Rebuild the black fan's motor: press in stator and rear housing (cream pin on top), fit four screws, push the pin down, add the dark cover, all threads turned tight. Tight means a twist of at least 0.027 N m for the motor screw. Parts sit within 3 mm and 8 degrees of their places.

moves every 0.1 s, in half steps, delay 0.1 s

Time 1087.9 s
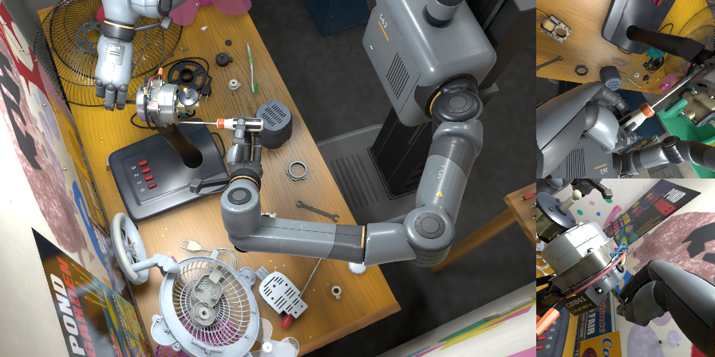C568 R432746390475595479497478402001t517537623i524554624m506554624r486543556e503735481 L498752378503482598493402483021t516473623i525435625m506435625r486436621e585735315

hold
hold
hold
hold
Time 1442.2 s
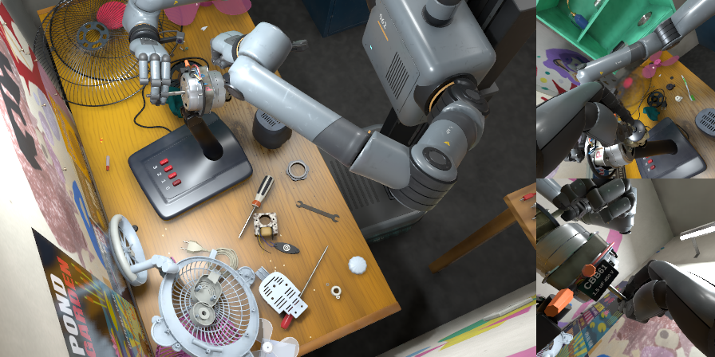C568 R455741389504540409533413463000t517542623i524552623m506550622r486543556e507767494 L492741405489599492554500416000t513462622i524449625m506455563r486457556e575704331

Lt510474488
hold
hold
L503502499t505486495i499514493
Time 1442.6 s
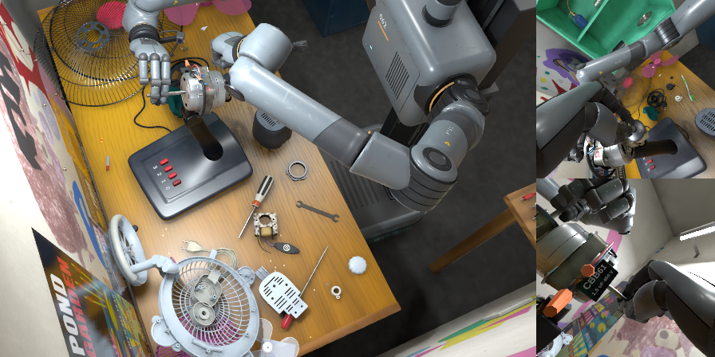C568 R455741389504540409533413463000t517542623i524552623m506550622r486543556e507768494 L493741405489599492554500416000t514462622i524449625m506455563r486457556e575704331

L503500499t499500500i500501500
L503498499t500501500i500499500
L504496500t500502500i500500499
L504496500t500502500i500499499
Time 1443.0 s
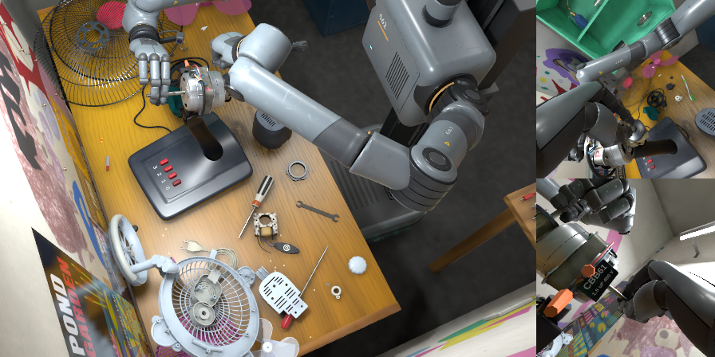C568 R455741389504540409533413463000t517542623i524552623m506550622r486543556e507767494 L493741405489599492554499416000t513463623i524446626m506455563r486457556e575704331

L504494500t500502500i500498500
L503492502t502508500i501490499m500501504r500502504
L503488502t503513501i502483499m500500506r500503506e504490505
L503478502t503510501i501486500m500500506r500502507
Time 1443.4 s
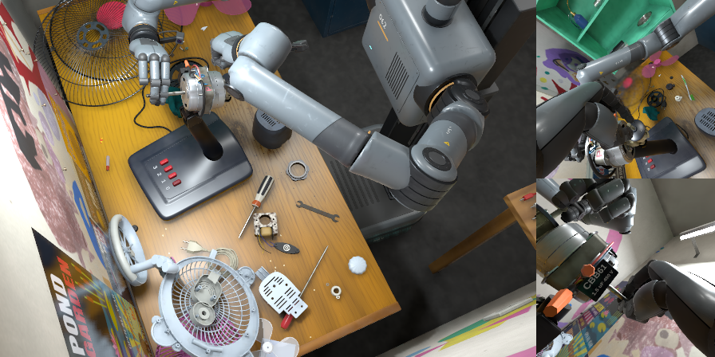C568 R455741389504540409533413463000t517542623i524552623m506550622r486543556e507768494 L493740405489599492554499416004t514469623i525440625m506456565r487458558e576703332

L503464499i501494501m500500506r500501506
L503452499m500500505r500500504
L504450500m500500504
L503464502t501500500r500500501
